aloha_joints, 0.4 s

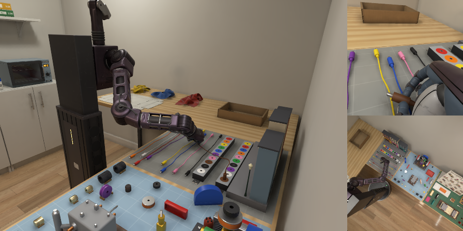R joints -44 31 67 81 96 -67 -23, 159 -550 18, 31 45 -84, 82 -57 0, 1, tips 14 30 90, 16 49 91, 5 38 53, -8 35 47, -18 35 43. Torso joints 662. Base. Camera -648 -1025 490, 75 56 -35, 60 -80 3
[-0.772, 0.549, 1.165, 1.419, 1.677, -1.169, -0.394, 0.01, 0.014, 0.030, 0.090, 0.016, 0.049, 0.091, 0.005, 0.038, 0.053, -0.008, 0.035, 0.047, -0.018, 0.035, 0.043, 0.662, 0.000, 0.000, 0.000]

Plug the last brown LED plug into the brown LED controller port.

[-0.772, 0.549, 1.165, 1.419, 1.677, -1.169, -0.394, 0.00, 0.016, 0.038, 0.086, 0.017, 0.041, 0.087, 0.006, 0.038, 0.053, -0.009, 0.035, 0.047, -0.018, 0.035, 0.042, 0.662, 0.000, 0.000, 0.000]
